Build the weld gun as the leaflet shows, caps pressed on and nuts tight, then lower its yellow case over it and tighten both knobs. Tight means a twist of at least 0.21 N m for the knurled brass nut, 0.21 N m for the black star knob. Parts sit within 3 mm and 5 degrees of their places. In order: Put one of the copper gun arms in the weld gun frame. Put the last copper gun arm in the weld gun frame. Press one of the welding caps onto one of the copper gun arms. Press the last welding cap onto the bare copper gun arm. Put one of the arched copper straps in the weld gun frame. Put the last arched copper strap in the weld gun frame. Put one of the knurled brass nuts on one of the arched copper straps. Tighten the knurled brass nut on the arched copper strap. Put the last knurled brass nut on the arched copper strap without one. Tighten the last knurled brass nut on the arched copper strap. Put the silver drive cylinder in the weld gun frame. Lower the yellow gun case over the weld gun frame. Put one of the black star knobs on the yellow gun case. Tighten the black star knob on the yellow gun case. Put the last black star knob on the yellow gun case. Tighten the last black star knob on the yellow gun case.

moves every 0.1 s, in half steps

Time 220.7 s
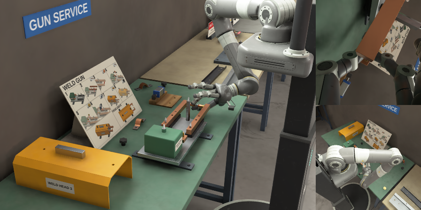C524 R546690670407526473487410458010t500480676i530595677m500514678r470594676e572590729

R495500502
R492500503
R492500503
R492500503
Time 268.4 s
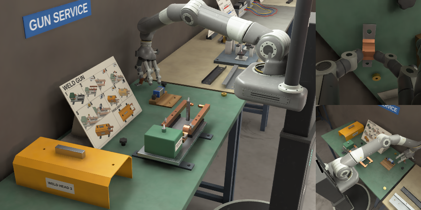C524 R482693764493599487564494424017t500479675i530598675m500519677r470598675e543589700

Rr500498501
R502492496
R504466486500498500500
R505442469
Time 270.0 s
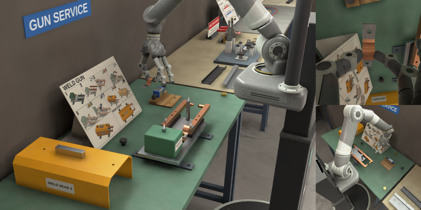C524 R495662685495599486581496441017t500479675i530598676m500519677r470597676e559536648

R522486372498488499500
R520490371498488499500
R520494371499490497500
R522498372499490497500
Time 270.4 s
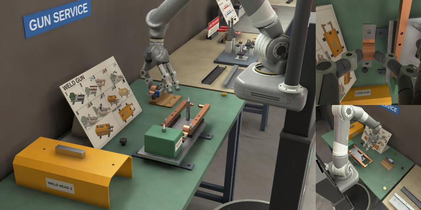C524 R499661656496599486585495448017t500479675i530598676m500519677r470597676e570529637

R522504372500488500500
R522506372500488500500
R521510374498488499500
R519514377498490499500
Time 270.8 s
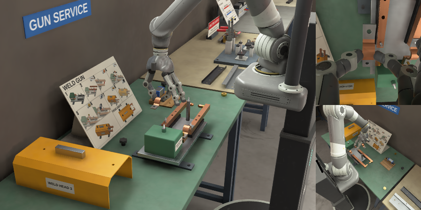C524 R504663628498599485590496456017t500479675i530598676m500519677r470597676e576527628

R518520394498490499500
R515528411497492501500
R509536445499496502500
R506540476500498500500
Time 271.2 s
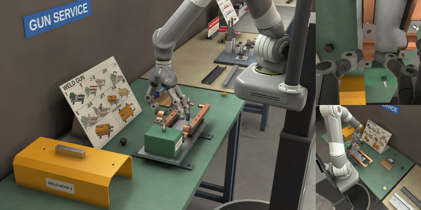C524 R506670611498599486592496460017t500479675i530598676m500519677r470597676e576529621

R502528495
hold
hold
hold
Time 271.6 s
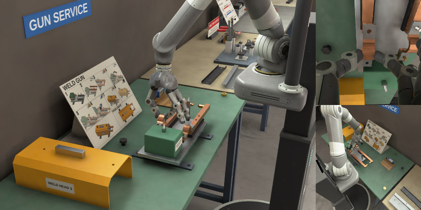C524 R507673611498599485592496460017t500479675i530598676m500519677r470597676e573530620

hold
R498500505497500501500
R497502507495500502500
hold
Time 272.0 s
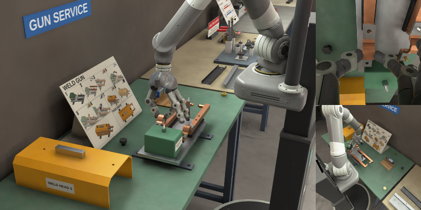C524 R506673612497598483592496461017t500479675i530598676m500519677r470597676e573530621

hold
hold
R500498500
hold
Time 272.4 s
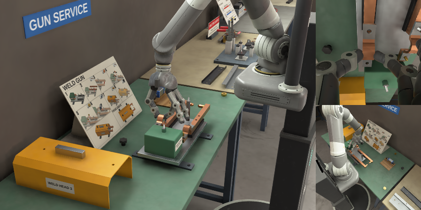C524 R506673612497598483592496461017t500479675i530598676m500519677r470597676e573530622

R500500500
R500502500501500498500
R500506500
R500508500
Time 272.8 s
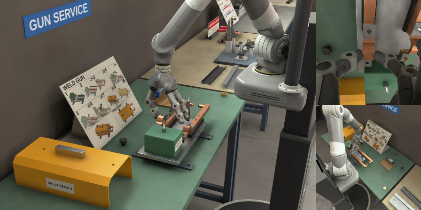C524 R506674612498599483592495461017t500479675i530598676m500519677r470597676e572531621

R502508501
R502508501
R500510500
R500510500
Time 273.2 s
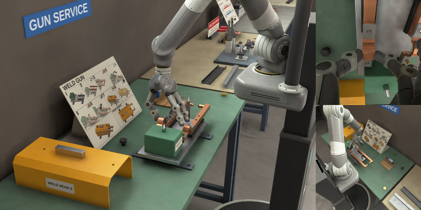C524 R506677612498599483592495461017t500479675i530598676m500519677r470597676e570532621

R500510500
R502510501
R500510500
R500510500
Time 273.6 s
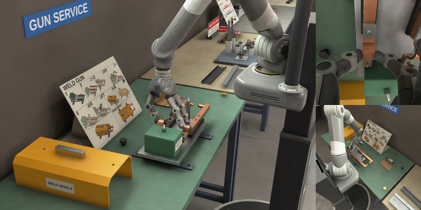C524 R506679612498599483592495461017t500479675i530598676m500519677r470597676e569533620

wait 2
R500502500t500515494m500478491
Rt500505499m500492498
Rt500499500m500501500
Rt500498500m500502500
Rt500497500m500503500
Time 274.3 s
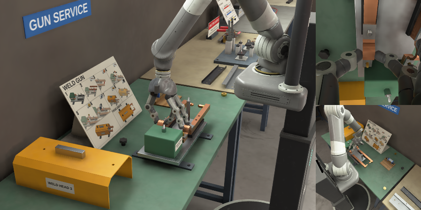C524 R506679612498599483592495461020t500478676i530598676m500521677r470597676e568533620

Rt500496500m500503500
hold
Rt500497500i500506497r500507497
Rt500497500i500515491m500502500r500516491
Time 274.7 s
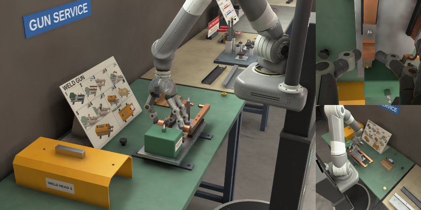C524 R506680612498599483592495461028t500474676i530599675m500525677r470598675e568534620

Ri500516490r500520487
Ri500514490r500516489
Ri500513490m500501501r500513490
Rt500499500i500511491r500509493
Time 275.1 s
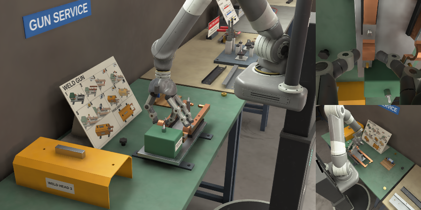C524 R506680612498599483592495461031t500472676i530615665m500526677r470617663e568534620

hold
Rr500503497
R501494503t500496500i500502498m500504500
R500466504502500501500t500495500m500505500r500503497
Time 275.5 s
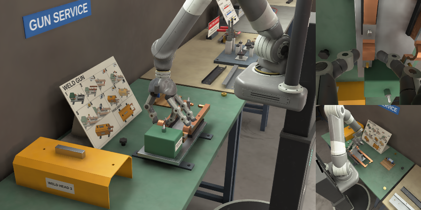C524 R506679612498599483592495461033t500470676i530624657m500527678r470622660e568533620

R499436513502498501500m500505500r500504496
R500420539502494501500
R502416569504492502500
R516422588505490502500
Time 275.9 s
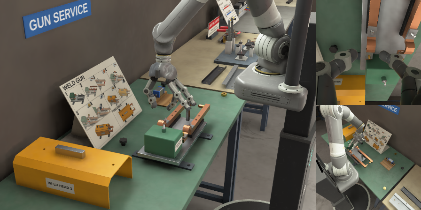C524 R506663620497599485593497464042t500466676i530624657m500532678r470622660e579526626

R527430597505488502500
R524438605506488501500
R512446610506486501500
R498460617509484500500
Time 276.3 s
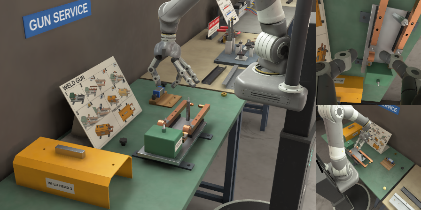C524 R511649643496599488596501473043t500466676i530624657m500532678r470622660e590520636

R486472621509484500500
R470490618507484499500
R457508617507484499500
R448524613507484499500
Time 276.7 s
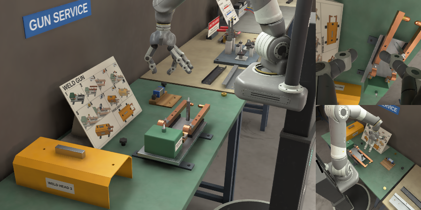C524 R505646669498600493599501486043t500466676i530624657m500532678r470622660e582523640

R442536606507486499500
R438544601507488499500
R436550596505490498500
R435556594504490500500
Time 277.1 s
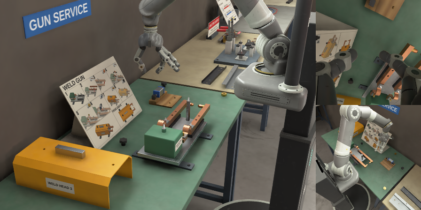C524 R492655692501600497600499496043t500466676i530624657m500532678r470622660e561535646

R435560592504490502500
R437562588504490502500
R435564587504492500500
R432564586503492499500
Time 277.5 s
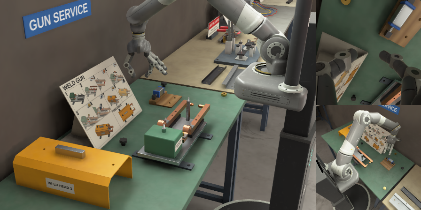C524 R478668712503600499600497504043t500466676i530624657m500532678r470622660e544553658

R431566583502492501500
R438570580502492501500
R448574573502494501500
R462576556501496503500
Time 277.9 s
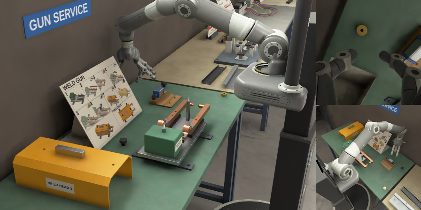C524 R465683730506600500599494510043t500466676i530624657m500532678r470622660e533578673

R477574538501496503500
R489562519
R496548505e498526510
R498528499
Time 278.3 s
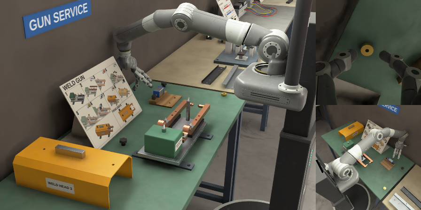C524 R462697735505600500599495512043t500466676i530624657m500532678r470622660e531591680

hold
hold
hold
R500512496
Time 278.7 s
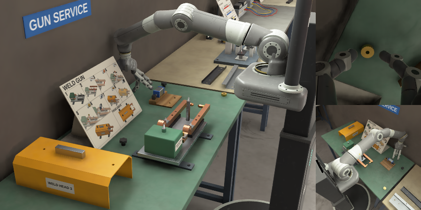C524 R462698735505600500599495512043t500466676i530624657m500532678r470622660e531591680

R502524495502500501500
R502526496
R500516500
R500508500
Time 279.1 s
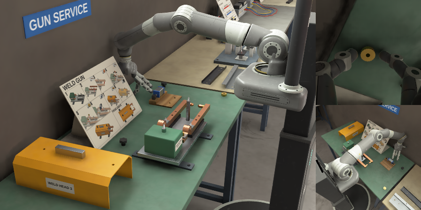C524 R462702734504600501599496512042t500466675i530624657m500532678r470622660e531593679

hold
hold
Rt500507501m500491500r500503497
Rt500511501m500487500
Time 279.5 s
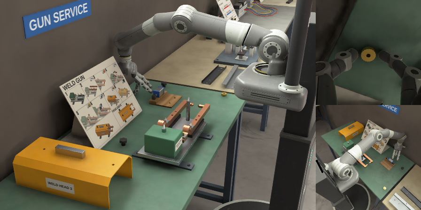C524 R461702734503600501599496512037t500468676i530624657m500528678r470622660e531593679

hold
Rt500503499i500499501m500496498r500503497
Rt500505498i500497503m500492497r500501499
Rt500509496i500494505m500486494r500497503
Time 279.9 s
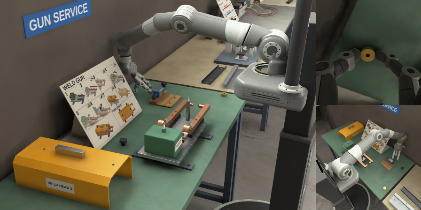C524 R461702734503600501599497512026t500473676i530623658m500522678r470620661e531593679

Rt500510497i500492506m500486495r500493505
Rt500510497i500492506r500492506
Ri500492506r500492506
Ri500492505r500492505
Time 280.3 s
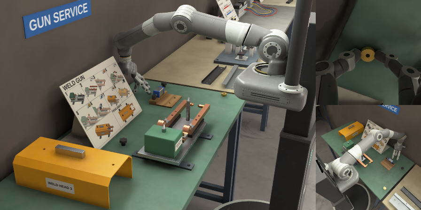C524 R461702734503600501599496512024t500474675i530614665m500521677r470612668e531593679

R502500501i500492505r500493504
R502496501i500492505r500496502
R502484501i500493504r500494503
R501470498i500493504r500493504
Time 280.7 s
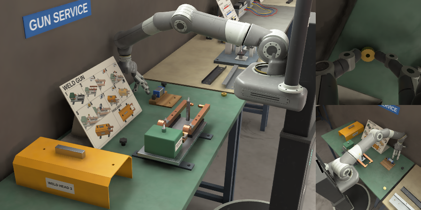C524 R462700735504600501599496512024t500474675i530604671m500522677r470604672e531592679

R501470498i500493504r500493504
Ri500494503r500494503
Ri500494503r500497501
hold
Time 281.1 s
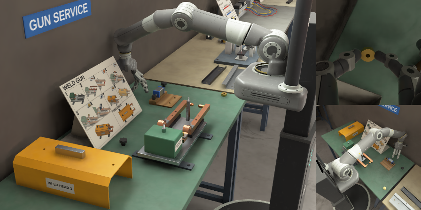C524 R462698734504600501599496512024t500474675i530597675m500522677r470597676e531590678

Ri500497502r500498501
R513492510
R538480528
R551470527500508504500
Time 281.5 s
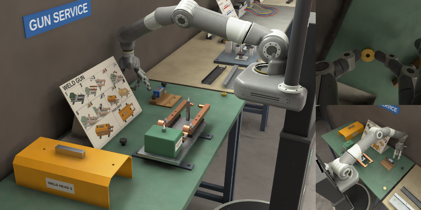C524 R467695738504600501599496511024t500474675i530595676m500522677r470595676e532586679

R551470503504524511500
R547472482507534514500
R544476465507544518500
R536482444505554524500
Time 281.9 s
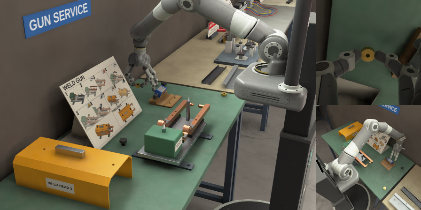C524 R477689734491599506598510482024t500474675i530595676m500522677r470592678e537567670

R532486427501562527500e533418436
R523492403495570531500e541422442
R524488406492574534500e548426451
R530484413485574533500e555430470
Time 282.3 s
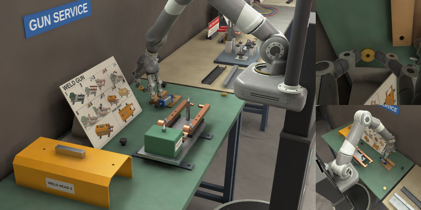C524 R482686714472595512571529435024t500474675i530595676m500522677r470595676e546550658

R533484421480568531500e557438495
R524488436482550521500e547456508
R515492456485534513500e533472515
R509494465486528511500e528480521
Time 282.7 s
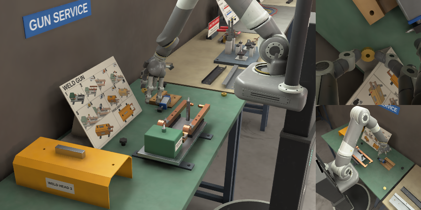C524 R487683702462592513537528411024t500474675i530595676m500522677r470595676e557539658

R511494465486528511500e530480531
R508492462483530510500e532482532
R493488451475542513500e519488506
R481488439467556516500e505492478
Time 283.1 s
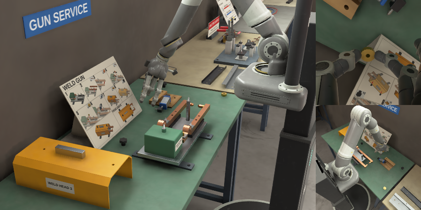C524 R487681692457589510507515401024t500474675i530595676m500522677r470595676e563535663

R473486422461566513500e508490486
R476484420459568508500e516490507
R490482419456568505500e523490521
R503482409456568500500e524488519
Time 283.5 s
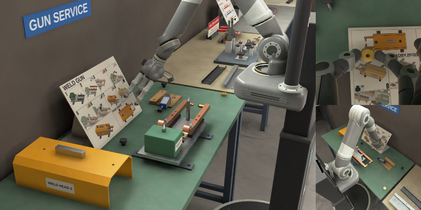C524 R483677674455589506456484412024t500474675i530595676m500522677r470595676e566533662

R519482401459566493500e524486506
R536484389457572488500e526484496
R551482394463570484500e526482485
R563484401468568479500
